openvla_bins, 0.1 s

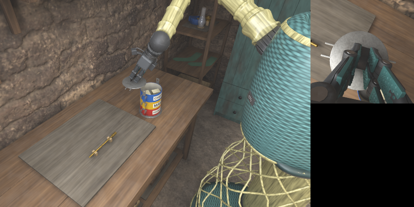R -97 -135 1037, -51 55 66, 36 -57 74, 16. Base. Camera 824, 4 -77 -63

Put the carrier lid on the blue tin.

139 126 135 129 131 131 18 128 128 128
